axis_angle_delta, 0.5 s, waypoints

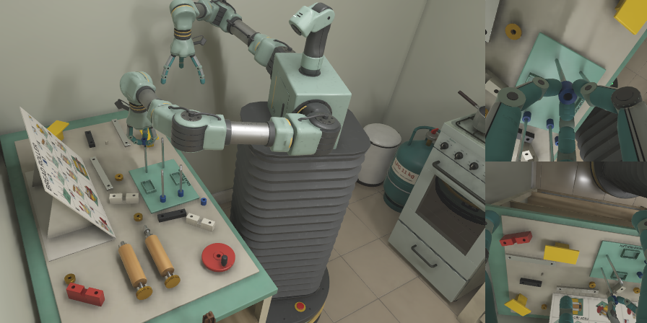R 399 -299 1099, 0 0 -100, 0 100 0, 142, tips 0 -82 147, 71 41 147, -71 41 147. L 541 -52 985, -4 -17 -98, -16 -97 17, 14, tips 0 16 146, 13 -6 146, -13 -6 146. Base. Camera 480 1108 1847, -19 -75 -63, -98 17 9

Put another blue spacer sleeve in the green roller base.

right position: 0.0 0.0 0.0
left position: 0.0 0.0 -1.3; gripper: 0.0; thumb: 0.0 -1.5 -0.7; index: -1.3 0.9 -0.8; middle: 1.2 1.0 -0.8
base: 0.0 0.0 0.0
